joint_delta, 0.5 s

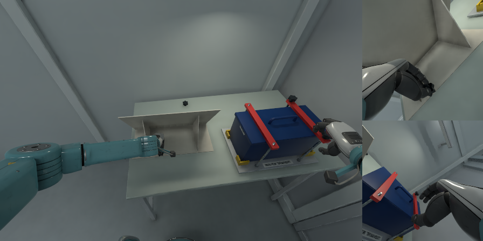R joints -13 31 23 132 22 -56 5, 433 -424 1027, 45 -23 -86, 89 2 46, 46, tips 15 16 124, 21 78 125, 4 78 125. L joints 55 25 -91 79 17 -57 83, 515 122 787, 0 0 -100, -100 -4 0, 9, tips 15 -32 124, 22 -56 125, 4 -57 125. Torso joints 382. Base. Head 3 48. Camera 123 4 1437, 67 3 -74, 5 -100 0

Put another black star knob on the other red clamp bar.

R480548490488700567476501t500499500i500500500m500500500 L498517503554493464510491t501491498i499506498m500503499 B500500500 E500500
